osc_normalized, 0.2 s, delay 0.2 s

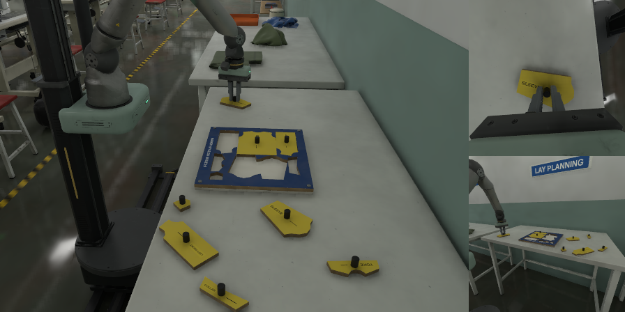R 491 86 25, 0 0 -100, -97 23 0, 16. Base. Camera 588 -1271 541, -6 87 -49, 100 7 0

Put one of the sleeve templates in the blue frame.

[0.000, 0.000, 0.037, 0.000, 0.000, 0.000, 1.00, 0.000, 0.000, 0.000]
